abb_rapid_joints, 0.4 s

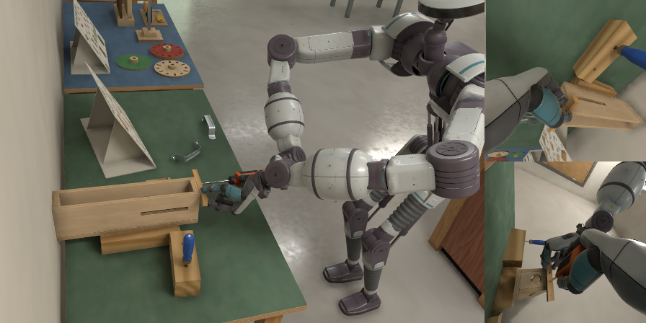R joints 102 17 -122 98 -50 -69 69, 776 160 968, 100 3 -7, 1 87 49, 36, tips 21 30 153, 30 85 155, 6 87 154. L joints 114 49 -116 92 -115 20 37, 910 221 972, 88 -47 -9, 11 1 99, 5, tips 22 -40 153, 24 -76 155, 9 -56 79. Torso joints 486. Base. Camera 1193 1219 1888, -29 -75 -60, -96 26 13
T_ROB_R: MoveAbsJ [101.8,17.2,-121.9,97.8,-49.8,-69.3,69.3], vmax, fine, tool0;
T_ROB_R: g_MoveTo 35.7;
T_ROB_R: Set_thumb [21.3,30.0,152.7];
T_ROB_R: Set_index [30.3,85.3,154.7];
T_ROB_R: Set_middle [6.1,86.8,154.1];
T_ROB_L: MoveAbsJ [114.5,48.9,-116.2,91.7,-114.9,20.1,36.8], vmax, fine, tool0;
T_ROB_L: g_MoveTo 5.3;
T_ROB_L: Set_thumb [22.2,-40.5,152.6];
T_ROB_L: Set_index [23.5,-76.4,155.0];
T_ROB_L: Set_middle [8.7,-55.9,79.0];
Set_torso [486.3];
Set_base [0.0,0.0,0.0];

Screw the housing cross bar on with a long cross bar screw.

T_ROB_R: MoveAbsJ [101.7,17.1,-121.7,97.3,-49.6,-69.2,69.7], vmax, fine, tool0;
T_ROB_R: g_MoveTo 20.5;
T_ROB_R: Set_thumb [25.9,67.0,139.7];
T_ROB_R: Set_index [29.6,58.6,145.7];
T_ROB_R: Set_middle [6.5,74.2,150.0];
T_ROB_L: MoveAbsJ [114.0,49.0,-116.0,91.6,-114.8,19.4,36.8], vmax, fine, tool0;
T_ROB_L: g_MoveTo 0.0;
T_ROB_L: Set_thumb [27.2,-60.6,146.0];
T_ROB_L: Set_index [26.6,-55.7,148.1];
T_ROB_L: Set_middle [8.7,-56.1,79.1];
Set_base [-0.1,0.0,0.0];
